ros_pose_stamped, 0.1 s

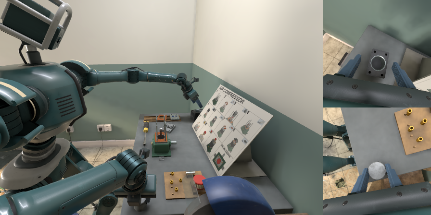R 378 -228 38, 2 36 -93, 100 -7 -1, 41. L 713 386 113, 55 16 -82, 27 -96 -1, 78. Base. Camera 432 -598 497, 4 92 -38, 100 -5 -1
right_pose: {position: {x: 0.3775, y: -0.2284, z: 0.0381}, orientation: {x: -0.718, y: -0.671, z: -0.132, w: 0.127}}
right_gripper: {position: 0.0412}
left_pose: {position: {x: 0.7128, y: 0.3865, z: 0.1131}, orientation: {x: -0.945, y: -0.127, z: -0.297, w: 0.046}}
left_gripper: {position: 0.0784}
base: {forward: 0.0000, left: 0.0000, turn_left: 0.000}

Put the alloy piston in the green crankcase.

right_pose: {position: {x: 0.3775, y: -0.2284, z: 0.0431}, orientation: {x: -0.719, y: -0.671, z: -0.132, w: 0.127}}
right_gripper: {position: 0.0335}
